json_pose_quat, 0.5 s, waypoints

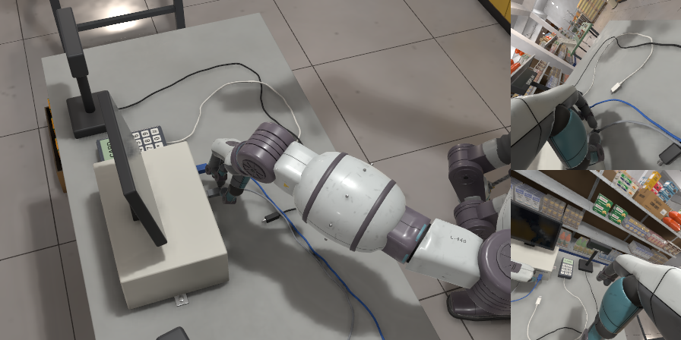R 682 126 367, 0 0 -100, 100 0 0, 119, tips 21 -14 152, 30 130 154, 6 130 155. L 783 390 50, 31 14 -94, -46 89 -1, 3, tips 24 -41 133, 27 -72 135, 9 -56 78. Camera 624 1269 1152, 6 -65 -76, -100 -8 -1
{"right": {"position": [0.682, 0.126, 0.367], "rotation": [0.000, -0.707, -0.707, 0.000], "gripper": 0.119, "thumb": [0.021, -0.014, 0.152], "index": [0.030, 0.130, 0.154], "middle": [0.006, 0.130, 0.155]}, "left": {"position": [0.783, 0.390, 0.050], "rotation": [0.170, -0.232, 0.957, 0.034], "gripper": 0.003, "thumb": [0.024, -0.041, 0.133], "index": [0.027, -0.072, 0.135], "middle": [0.009, -0.056, 0.078]}}

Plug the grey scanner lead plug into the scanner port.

{"right": {"position": [0.682, 0.127, 0.367]}, "left": {"position": [0.788, 0.392, 0.051], "rotation": [0.171, -0.233, 0.957, 0.034], "gripper": 0.000, "thumb": [0.026, -0.048, 0.130], "index": [0.028, -0.067, 0.133], "middle": [0.009, -0.055, 0.078]}}
